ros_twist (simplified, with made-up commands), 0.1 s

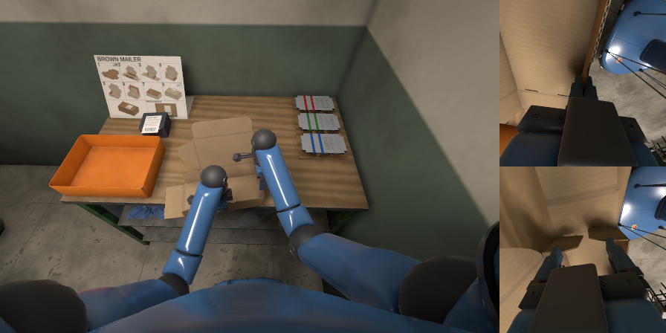R 530 -68 908, 3 0 -100, -99 -11 -3, 85. L 428 87 865, 0 1 -100, -99 -13 0, 7. Base. Head -3 56. Camera 98 -4 1626, 56 -3 -83, -5 -100 0

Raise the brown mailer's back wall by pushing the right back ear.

right_twist: {linear: {x: -0.032, y: -0.008, z: -0.010}, angular: {x: 0.00, y: 0.00, z: 0.00}}
right_gripper: {position: 0.080}
left_twist: {linear: {x: 0.000, y: 0.000, z: 0.000}, angular: {x: 0.00, y: 0.00, z: 0.00}}
left_gripper: {position: 0.000}
cmd_vel: {linear: {x: 0.000, y: 0.000}, angular: {z: 0.00}}
head: {pan: 0.00, tilt: 0.00}
